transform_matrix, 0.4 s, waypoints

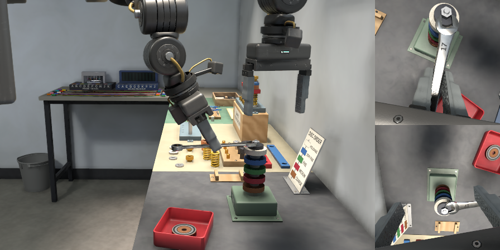R 591 -153 245, 0 0 -100, -96 26 0, 100. L 517 -57 160, 47 -16 -87, -33 -94 0, 14. Base. Camera 69 -689 384, 50 83 -23, 86 -52 1
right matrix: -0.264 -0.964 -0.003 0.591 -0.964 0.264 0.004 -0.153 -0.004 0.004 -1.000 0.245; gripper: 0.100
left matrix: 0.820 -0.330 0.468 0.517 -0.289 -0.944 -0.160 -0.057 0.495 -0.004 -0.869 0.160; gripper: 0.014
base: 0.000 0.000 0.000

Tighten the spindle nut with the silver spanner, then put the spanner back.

left matrix: 0.819 -0.327 0.470 0.531 -0.286 -0.945 -0.160 -0.058 0.497 -0.004 -0.868 0.160; gripper: 0.000
